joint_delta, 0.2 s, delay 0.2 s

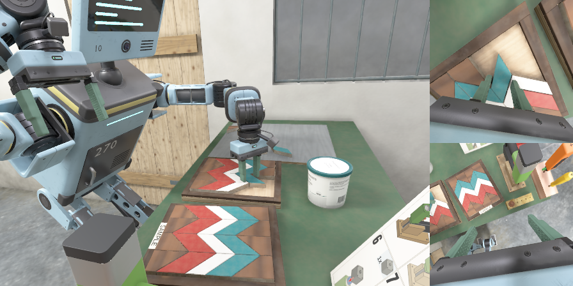R joints 163 66 -77 120 -70 115 -123, 399 -332 331, 33 -8 -94, -1 -100 8, 110. L joints 125 16 -89 76 90 -91 26, 595 63 46, -1 0 -100, -56 -83 1, 42. Torso joints 266. Base. Camera 826 -625 444, -42 83 -36, 90 42 -7

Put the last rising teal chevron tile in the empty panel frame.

L506504505504504492499505
